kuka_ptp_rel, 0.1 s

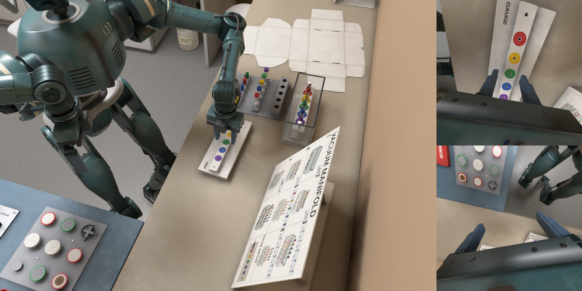R joints -22 130 46 131 -51 78 -167, 300 -208 308, 0 -1 -100, -74 68 -1, 110. L joints 64 45 -77 106 71 -89 -13, 428 181 58, -1 -1 -100, 96 29 -1, 46. Torso joints 360. Base. Camera 908 -399 992, -41 46 -79, 78 62 -4

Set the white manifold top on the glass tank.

L: PTP_REL {A1 -0.50, A2 -0.09, A3 -0.21, A4 -0.31, A5 -0.50, A6 0.53, A7 -0.13}
